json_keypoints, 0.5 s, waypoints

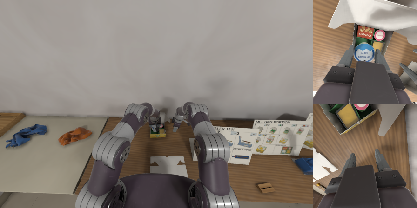R 550 -153 884, 5 8 -100, 96 -27 2, 58. L 548 25 910, 20 1 -98, 6 -100 1, 63. Base. Camera 26 1 1673, 72 2 -69, 2 -100 0
{"right": {"points": [544.1, -162.4, 1003.6, 511.8, -142.3, 883.3, 587.2, -163.8, 885.0]}, "left": {"points": [523.7, 24.4, 1028.0, 550.4, -16.2, 910.8, 545.0, 66.4, 910.1]}, "base": [0.0, 0.0, 0.000]}

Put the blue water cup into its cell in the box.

{"right": {"points": [544.4, -162.5, 1003.5, 512.0, -142.2, 883.1, 587.4, -163.8, 884.8]}, "left": {"points": [526.6, 24.4, 979.0, 552.6, -14.0, 861.7, 548.2, 63.8, 861.2]}, "base": [0.1, 0.2, 0.000]}
